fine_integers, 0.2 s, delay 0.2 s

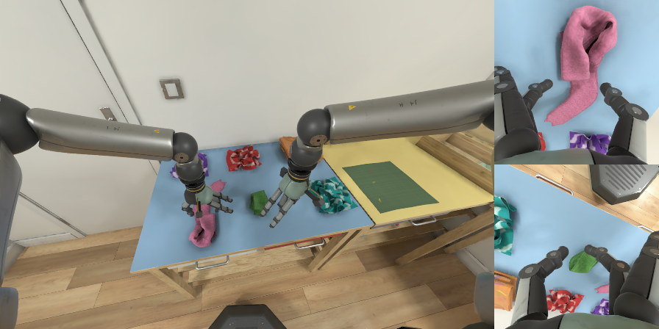R 451 -155 925, 0 0 -100, -59 81 0, 24, tips 0 -22 145, 23 102 129, 0 20 147, -23 102 129. L 476 152 851, 0 0 -100, -15 99 0, 76, tips 0 48 145, 23 -100 132, 0 -46 146, -23 -103 129. Base. Camera 138 -2 1413, 73 -2 -69, -3 -100 0
45079,-15488,92471,9710,-29860,60,2442,0,-2202,14461,2303,10247,12936,0,2010,14671,-2303,10221,12943,47578,15224,85063,2354,-31283,-16,7586,0,4760,14482,2303,-9968,13177,0,-4596,14643,-2303,-10309,12869,0,0,0

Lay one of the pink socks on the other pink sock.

45072,-15473,92473,9710,-29859,66,2448,0,-2217,14457,2303,10258,12938,0,2051,14625,-2303,10256,12872,47363,14889,85015,5872,-30795,-18,4897,0,3415,14484,2303,-10270,12876,0,-3042,14643,-2303,-10314,12828,-1,1,1
